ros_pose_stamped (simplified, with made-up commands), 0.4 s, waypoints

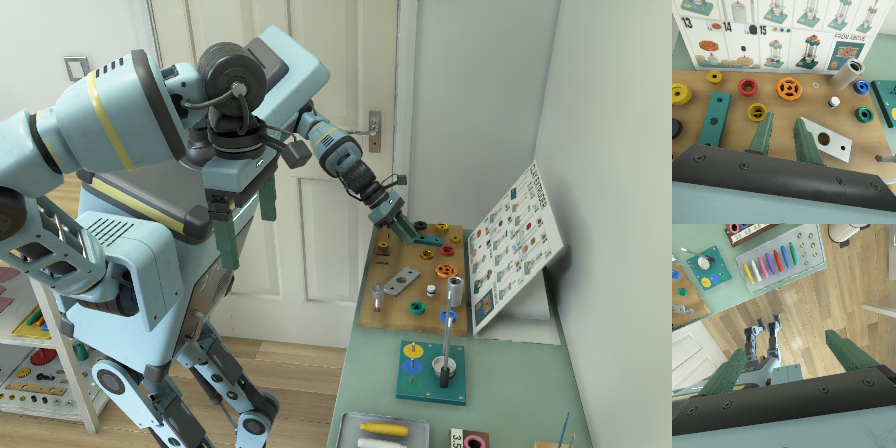R 328 -281 509, 0 0 -100, 0 -100 0, 110. L 429 397 104, 70 -9 -71, -13 -99 0, 29. Base. Camera 633 -846 904, -27 81 -52, 95 30 -2
right_pose: {position: {x: 0.3279, y: -0.2811, z: 0.5090}, orientation: {x: -1.000, y: -0.001, z: 0.000, w: 0.001}}
right_gripper: {position: 0.1100}
left_pose: {position: {x: 0.4291, y: 0.3968, z: 0.1042}, orientation: {x: 0.922, y: -0.057, z: 0.382, w: 0.026}}
left_gripper: {position: 0.0287}
base: {forward: 0.0000, left: 0.0000, turn_left: 0.000}

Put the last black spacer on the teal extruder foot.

right_pose: {position: {x: 0.3277, y: -0.2813, z: 0.5089}, orientation: {x: -1.000, y: -0.001, z: 0.000, w: 0.000}}
left_pose: {position: {x: 0.3554, y: 0.5368, z: 0.0994}, orientation: {x: 0.924, y: -0.057, z: 0.377, w: 0.026}}
base: {forward: 0.0000, left: 0.0001, turn_left: 0.000}
